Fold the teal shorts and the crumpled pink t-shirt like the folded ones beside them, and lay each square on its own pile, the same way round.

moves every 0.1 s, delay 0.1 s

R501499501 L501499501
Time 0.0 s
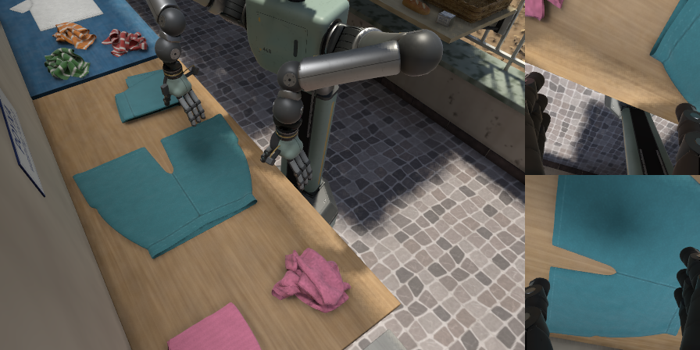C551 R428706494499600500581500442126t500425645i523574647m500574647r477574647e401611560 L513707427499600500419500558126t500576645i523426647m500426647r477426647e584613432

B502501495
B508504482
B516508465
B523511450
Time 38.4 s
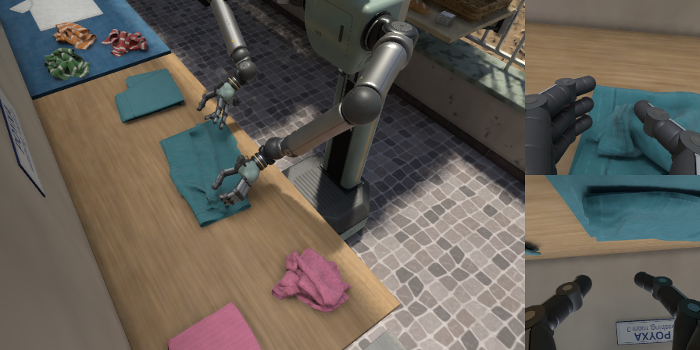C551 R439738528427547451556500417048t500467645i523601631m500533646r477600631e451662624 L463741431422535448444500583045t500534645i523473647m500470647r477470647e563654437

hold
R501500501t500501500 Lt500499500
Rt500501500
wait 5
L502499501
R505499503 L506498503
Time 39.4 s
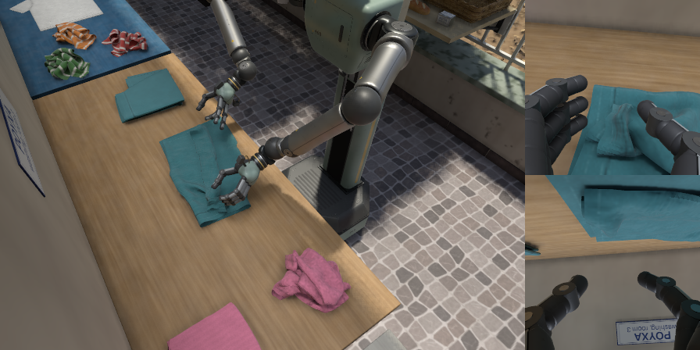C551 R439738528427547451556500417050t500465645i523603629m500533647r477602629e451662624 L463741431422535448444500583050t500535645i523467647m500467647r477467647e563654437

R509499506 L511498504
R512498508e497488485 L516497506
R513497510e498496485 L518496508e507499497
R513496510e500514490 L517494508e509501495
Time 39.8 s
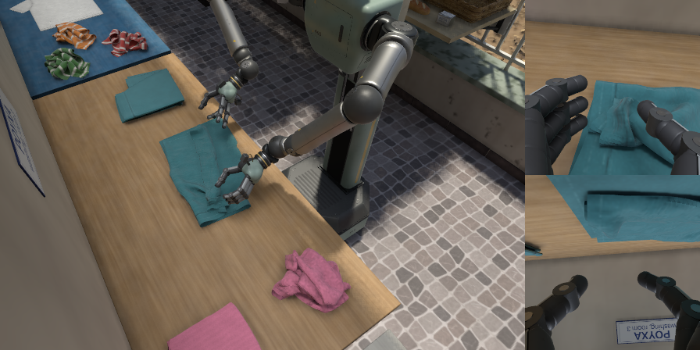C551 R442737530427547451556500417050t500465645i523603629m500533647r477602629e450659620 L467741433422535448444500583050t500535645i523467647m500467647r477467647e564653436

R513496510500500500500e501527490 L516494507501500499500
R512495512501500499500e501526495 L515493508502500497500
R512493512502501497500e503519516 L516491509503500495500
R513491510503501496500e508518539 L515488509504500493500
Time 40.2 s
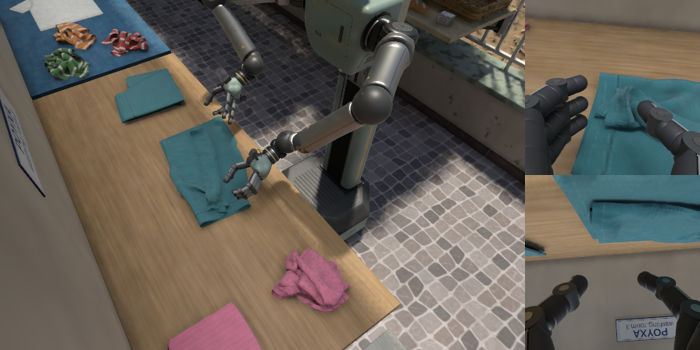C551 R447736534428549451557500418050t500465645i523603629m500533647r477602629e450666617 L473739437423537448444500583050t500535645i523467647m500467647r477467647e569651434

R513490509503500496500e514525551 L514487509505500493500
R512489509502500496500e520537549 L512487507504500494500
R510488508502500497500e526544541 L510487506504500494500
R509488508502499497500e525544529 L509487505504500494500
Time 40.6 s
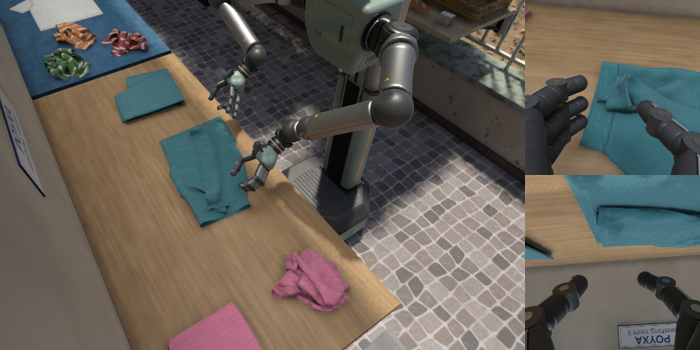C551 R451732537431556454556500417050t500465645i523603629m500533647r477602629e455676635 L479734440427547451444500583050t500535645i523467647m500467647r477467647e581651430

R507488507502500497500e518532514 L508487504503500494500
R507489506502500497500e511519505 L507488504503500495500e503499500
R505491503501500498500e504509500 L505491502502500496500e501500500
hold
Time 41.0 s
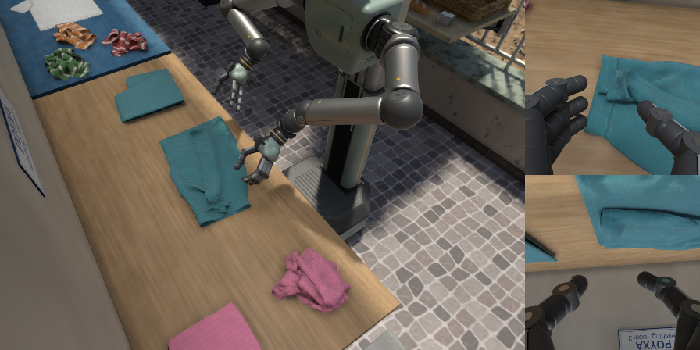C551 R454727541434561456556500417050t500465645i523603629m500533647r477602629e463690644 L482728442431556454444500583050t500535645i523467647m500467647r477467647e586651429

hold
hold
hold
R502499501
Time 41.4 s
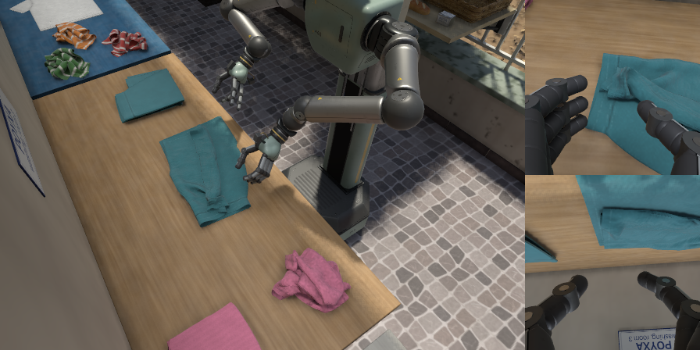C551 R455726541435562456556500417050t500465645i523603629m500533647r477602629e463691644 L483728442432557454444500583050t500535645i523467647m500467647r477467647e586651429

hold
B507500500
B518500499
B531500499
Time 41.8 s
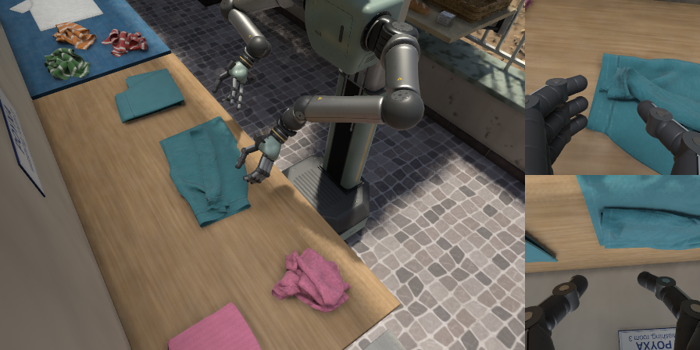C551 R455726541435561456556500417050t500465645i523603629m500533647r477602629e463691643 L483727442432557454444500583050t500535645i523467647m500467647r477467647e586651428

B540500499
B547500499
B548500498
B546500498
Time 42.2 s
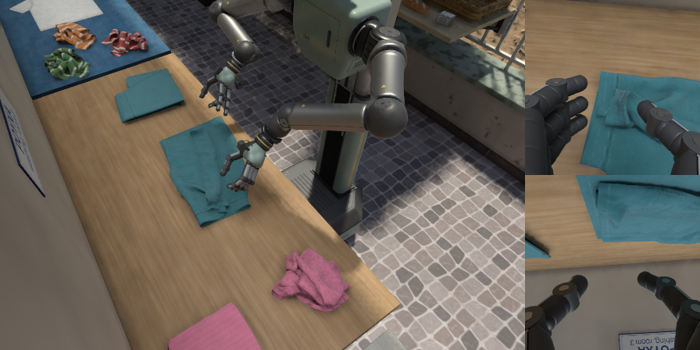C551 R440727532435562456556500417050t500465645i523603629m500533647r477602629e450691634 L468728433432558455445500583050t500535645i523467647m500467647r477467647e571651419

B539499499
B531499499
B520500499
hold
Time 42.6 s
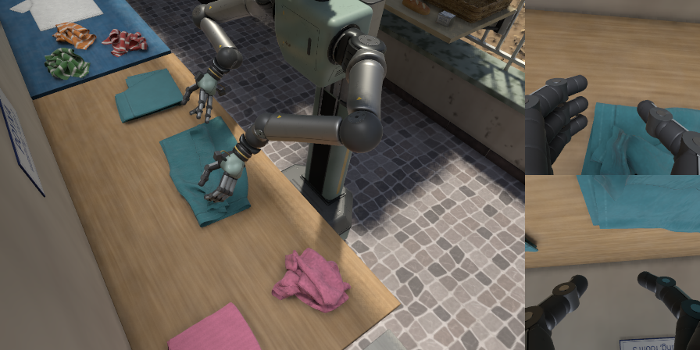C551 R425727522435562456555500417050t500465645i523603629m500533647r477602629e435690626 L453728423432558455445500584050t500535645i523467647m500467647r477467647e556651409

hold
hold
hold
hold
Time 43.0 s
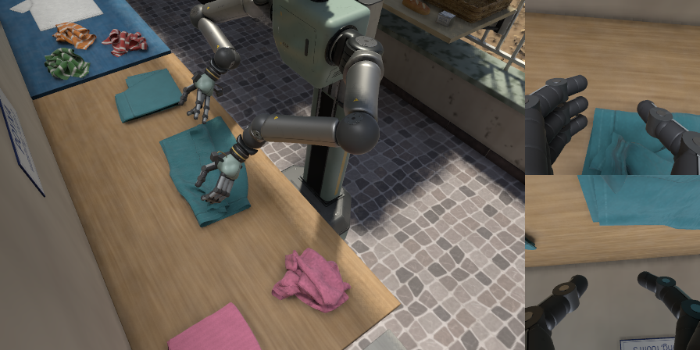C551 R424726522434561456555500417050t500465645i523603629m500533647r477602629e434690625 L452727423431557455445500584050t500535645i523467647m500467647r477467647e555651408

hold
hold
hold
hold
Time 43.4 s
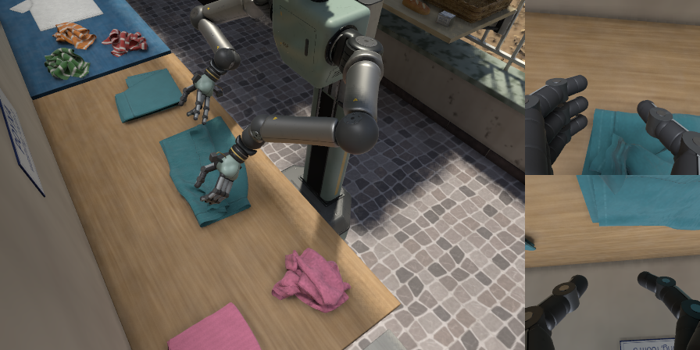C551 R424727521435562456555500417050t500465645i523603629m500533647r477602629e434691624 L451728423432558455445500584050t500535645i523467647m500467647r477467647e555651408

hold
hold
Rt500493502i500495504m500507502r500496504
Rt500479504i500486511m500517503r500486511
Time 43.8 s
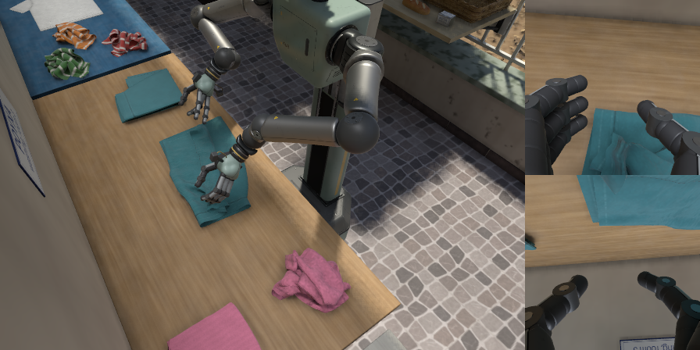C551 R424726522434562456555500417050t500465645i523603629m500533647r477602629e434691624 L451728423432557455445500584050t500535645i523467647m500467647r477467647e555651408

Rt500470502i500477515m500531502r500477515
Rt500467498i500476514m500530499r500476514
hold
Rm500513497
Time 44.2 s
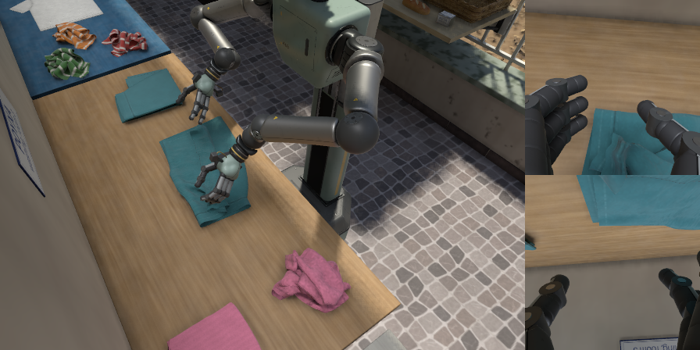C551 R424726522434562456555500417112t500435648i523579645m500565649r477579644e434691624 L451728423432557455445500584050t500535645i523467647m500467647r477467647e555651408

Rt500492498i500497501
hold
Rt500497499
R501498498500499501500r500499500
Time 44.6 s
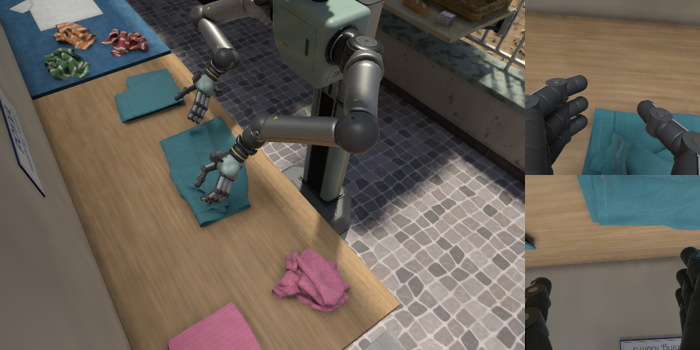C551 R424726522434562456555500417126t500425645i523574647m500573647r477575646e434691624 L451728423432557455445500584050t500535645i523467647m500467647r477467647e555651408

R499496494500498504500
R496493488499496507500
R493489481499493510500
R492487475500490512500
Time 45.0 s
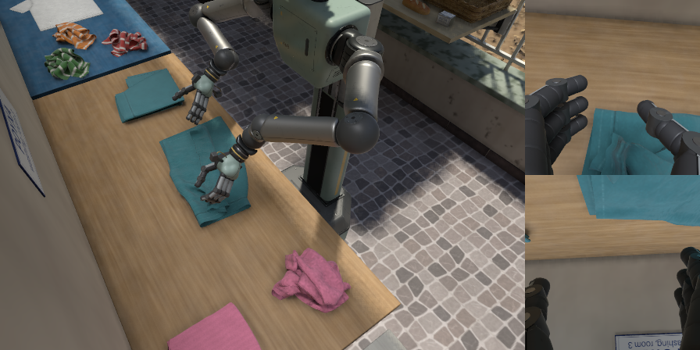C551 R422725519432558454558503418126t500425645i523574647m500574647r477574647e433689624 L451728423432557455445500584050t500535645i523467647m500467647r477467647e555651408

R492483468499488515500e494497489
R493482463499485517500e490490488
R495482458500483519500e491488488
R499485455502480519500e491488487
